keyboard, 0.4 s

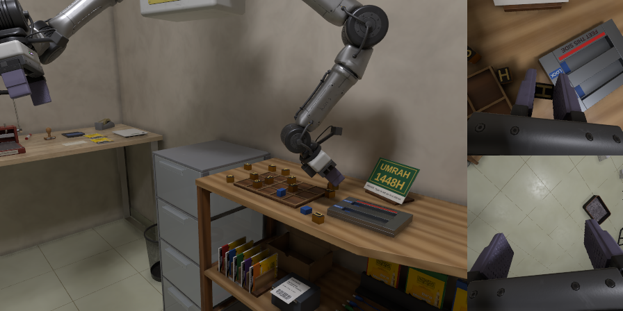R -441 57 733, 29 94 -19, 15 -24 -96, 94. L 293 313 917, 71 70 7, 10 0 -100, 25. Camera 1260, 0 26 97, 100 0 0

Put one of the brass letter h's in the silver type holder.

L> d32 s53 e17 x25
